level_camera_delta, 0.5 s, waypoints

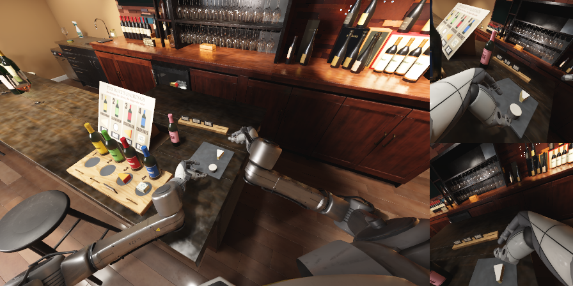R 79 463 522, -65 57 49, 61 1 80, 3, tips 16 36 134, 17 65 136, 7 47 80, -11 44 71. L -61 568 428, 69 55 47, 56 0 -83, 34, tips 13 -16 134, 16 -85 135, 7 -47 80, -11 -44 71. Base. Head -18 44. Camera 634, 0 69 72, 100 0 0

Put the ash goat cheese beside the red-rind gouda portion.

R500500500500500500501t500500500i500500500m500500500r500500499 L545536530500501500496t500498500i501504500m500500500r500500500 B500500500
